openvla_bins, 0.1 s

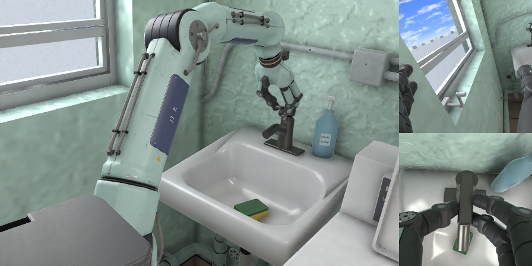R 248 -79 1213, 30 66 69, 74 29 -60, 11, tips 0 -20 175, 15 18 178, -15 9 177. L -612 -99 634, 36 -29 89, 87 43 -21, 152, tips 0 92 177, 15 -91 178, -15 -91 178. Camera 1440, 4 -92 -39

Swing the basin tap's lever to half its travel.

128 127 128 127 127 129 0 128 128 128 128 128 128 128 128 128 128 128 128 128 128 128 255 128 128 128 128 128 128 128 128 128
